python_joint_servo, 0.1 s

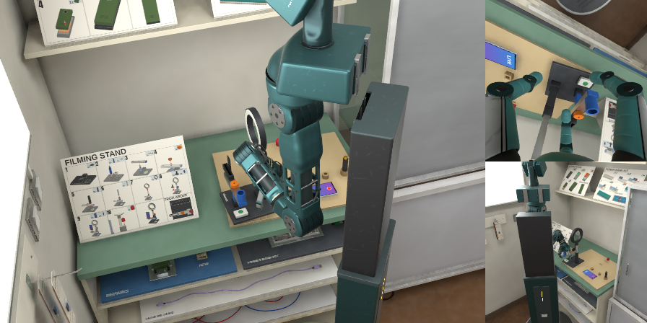R joints 34 -10 120 -42 -110 -72, 252 -212 151, 18 -21 -96, 86 50 5, 87, tips 0 -52 153, 45 26 153, -45 26 153. Torso joints 830. Base. Camera -242 1002 1375, 33 -70 -64, -93 -37 -7
arm.servo_j([0.587, -0.181, 2.093, -0.738, -1.913, -1.264])
arm.gripper.move(0.087)
arm.move_thumb(0.000, -0.052, 0.153)
arm.move_index(0.045, 0.026, 0.153)
arm.move_middle(-0.045, 0.026, 0.153)
torso.move(0.830)
base.move(0.000, 0.000, 0.000)

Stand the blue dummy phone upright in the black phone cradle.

arm.servo_j([0.709, -0.198, 2.048, -0.692, -1.878, -1.163])
arm.gripper.move(0.088)
arm.move_index(0.046, 0.026, 0.153)
arm.move_middle(-0.046, 0.026, 0.153)
